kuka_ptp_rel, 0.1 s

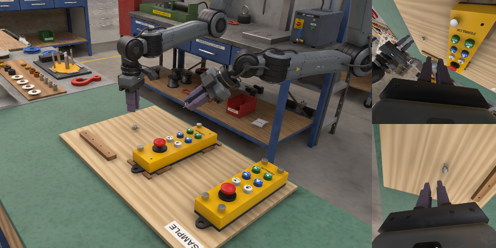R joints 20 -4 -9 66 1 -88 58, 540 -151 82, -1 2 -100, 76 65 1, 18. L joints -17 3 -13 111 -25 -46 40, 430 51 159, 59 -45 -68, 12 87 -47, 16. Torso joints 651. Base. Camera 911 820 565, -46 -75 -47, -87 50 5

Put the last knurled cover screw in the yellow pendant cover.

R: PTP_REL {A1 0.07, A2 -0.01, A3 0.00, A4 -0.07, A5 0.00, A6 0.02, A7 0.00}
L: PTP_REL {A1 -1.25, A2 -3.01, A3 1.04, A4 0.30, A5 2.59, A6 -1.46, A7 3.55}
L: GRIP(0.0)
